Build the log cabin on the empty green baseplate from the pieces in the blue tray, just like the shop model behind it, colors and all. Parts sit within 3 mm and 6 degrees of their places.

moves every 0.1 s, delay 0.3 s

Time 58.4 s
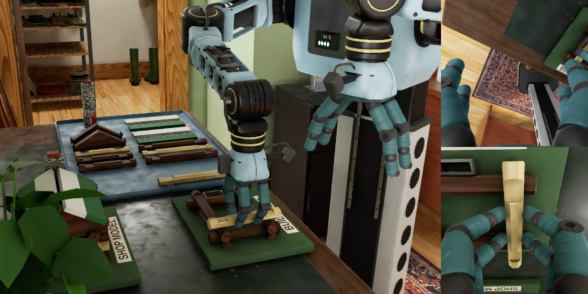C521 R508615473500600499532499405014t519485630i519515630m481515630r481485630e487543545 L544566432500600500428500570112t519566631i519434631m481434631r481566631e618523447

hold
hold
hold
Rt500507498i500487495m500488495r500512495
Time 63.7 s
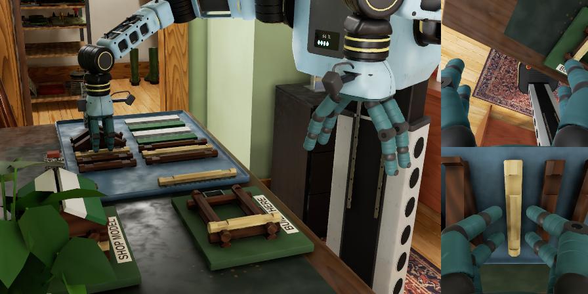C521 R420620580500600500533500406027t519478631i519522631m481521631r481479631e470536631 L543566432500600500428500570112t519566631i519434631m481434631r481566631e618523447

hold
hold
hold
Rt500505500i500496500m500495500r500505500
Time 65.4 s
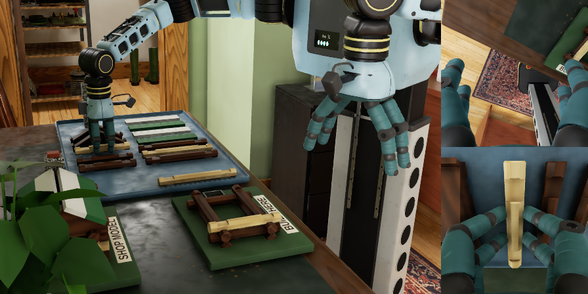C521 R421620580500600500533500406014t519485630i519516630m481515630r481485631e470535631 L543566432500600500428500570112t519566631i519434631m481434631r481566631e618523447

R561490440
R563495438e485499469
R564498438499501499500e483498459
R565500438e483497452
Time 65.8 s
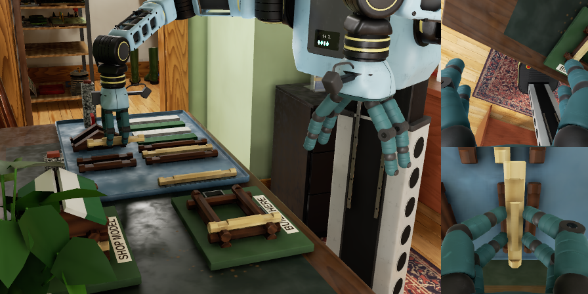C521 R434611566499600500533501406014t519485630i519516630m481515630r481485631e470534630 L543566432500600500428500570112t519566631i519434631m481434631r481566631e618523447

R565501439
R565501439
R565502439
R565503439
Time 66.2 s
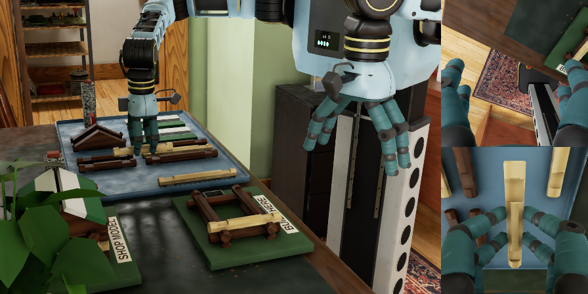C521 R454609546499600500533501405014t519485630i519516630m481515630r481485631e465534619 L543566432500600500428500570112t519566631i519434631m481434631r481566631e618523447

R565504440
R562504444e508505430
R557505449e513505434
R544506461e513502449
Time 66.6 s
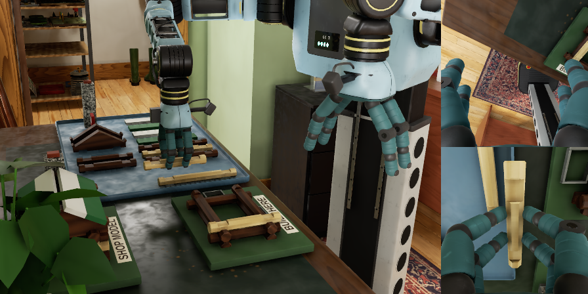C521 R474610526499600500532501405014t519485630i519516630m481515630r481485631e461535599 L543566432500600500428500570112t519566631i519434631m481434631r481566631e618523447

R531508473e511504465
R518506486
R508504494
hold
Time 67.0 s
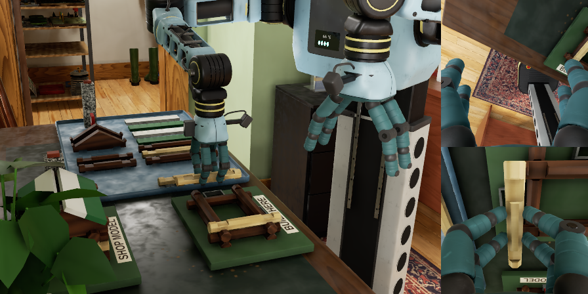C521 R492611509500600501532501405014t519485630i519516630m481515630r481485631e464537578 L544566432500600500428500570112t519566631i519434631m481434631r481566631e618523447

hold
hold
hold
hold
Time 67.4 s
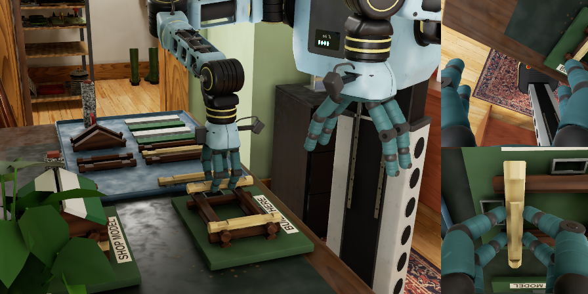C521 R496612506500600500532500405014t519485630i519516630m481515630r481485631e466538573 L544566432500600500428500570112t519566631i519434631m481434631r481566631e618523447

R500501502
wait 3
R500503502
R499506502
R499509502500499500500
R499511501
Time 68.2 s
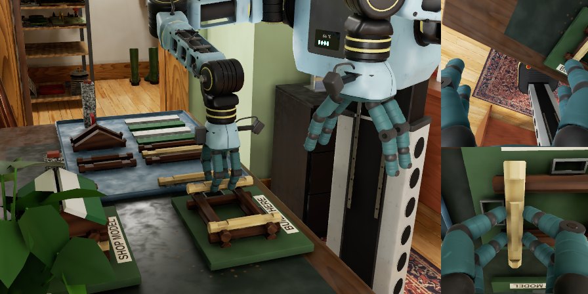C521 R496612506500600500532500405014t519485630i519516630m481515630r481485631e466538573 L544566432500600500428500570112t519566631i519434631m481434631r481566631e618523447

R500510501
R501509501
hold
hold
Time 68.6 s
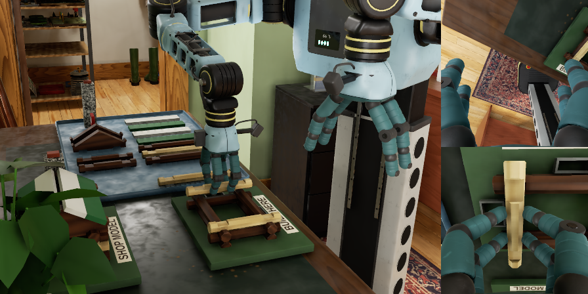C521 R496614506500600500533500406014t519485630i519516630m481515630r481485631e466539573 L544566432500600500428500570112t519566631i519434631m481434631r481566631e618523447

hold
Rt500509497i500485494m500484494r500516493
Rt500503499i500495498m500494498r500506498
Rt500499500i500501500m500501500r500499500
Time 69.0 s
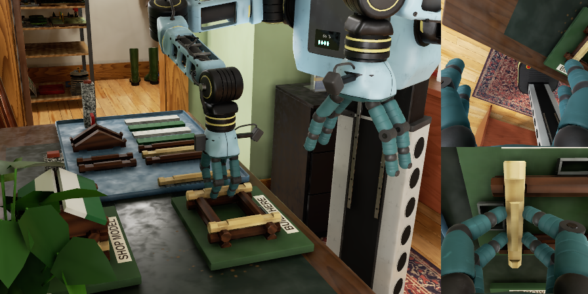C521 R496616506500600500533500406015t519485630i519516630m481516631r481485631e466540573 L544566432500600500428500570112t519566631i519434631m481434631r481566631e618523447

Rt500497500i500503500m500503500r500497500
Rt500497500i500503500m500503500r500497500
hold
Rt500498500m500502500r500497500
Rt500498500i500501500m500502500
R500499501i500502500r500498500
R500494501t500498500r500498500
R500487503t500499500m500501500
R498483511t500499501i500501501
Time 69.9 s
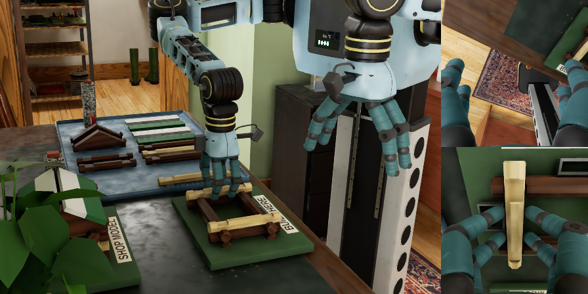C521 R496616506500600500533500406023t519481630i519520630m481520631r481480631e466540573 L544566432500600500428500570112t519566631i519434631m481434631r481566631e618523447

R495482522
R489489540
R482497555
R478507566500501500500e490492565
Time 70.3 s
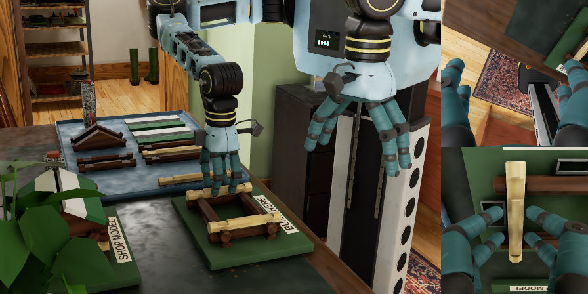C521 R496613507500600500533500406026t519479630i519521631m481521631r481478631e466538574 L544566432500600500428500570112t519566631i519434631m481434631r481566631e618523447

R476513569e495495570
R478517565
R481518556
R487518541
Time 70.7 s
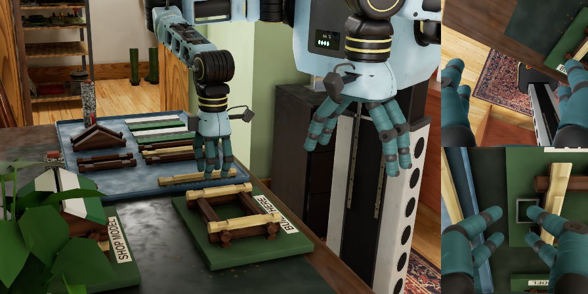C521 R491611521500600499533499406027t519479631i519522631m481521631r481478631e462536590 L544566432500600500428500570112t519566631i519434631m481434631r481566631e618523447

R492516526
R497511513501500501500
hold
hold
